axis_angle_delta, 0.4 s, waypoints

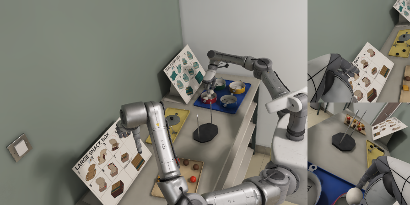R 620 -564 900, 0 2 -100, 21 98 1, 20, tips 14 23 134, 16 72 135, 7 47 74, -10 44 66. L 603 349 1251, 0 0 -100, -87 50 0, 104, tips 9 10 133, 25 -112 135, 6 -113 135, -11 -113 131. Base. Camera 36 987 1995, 47 -68 -56, -87 -47 -15

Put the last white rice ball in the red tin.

right position: 0.2 -2.0 -2.2; rotation: -0.53 -0.02 0.85 1.8; gripper: 0.6; thumb: 0.0 0.4 -0.1; index: 0.1 -0.3 -0.1; middle: 0.0 0.0 0.0; ring: 0.0 0.0 0.1
left rotation: -0.83 0.55 -0.05 0.1
base: 0.0 0.0 0.0
